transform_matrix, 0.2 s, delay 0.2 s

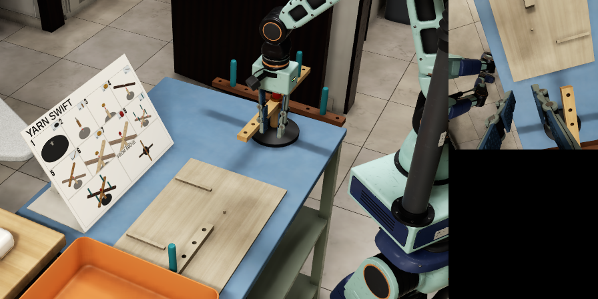R 329 236 223, 0 -1 -100, 82 58 -1, 34. Base. Camera -788 954 1191, 70 -36 -62, -46 -89 1
matrix: -0.579 0.815 -0.004 0.329 0.815 0.579 -0.007 0.236 -0.003 -0.007 -1.000 0.223; gripper: 0.034
base: 0.000 0.000 0.000

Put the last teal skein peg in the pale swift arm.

matrix: -0.580 0.815 -0.008 0.281 0.815 0.580 0.002 0.343 0.006 -0.005 -1.000 0.205
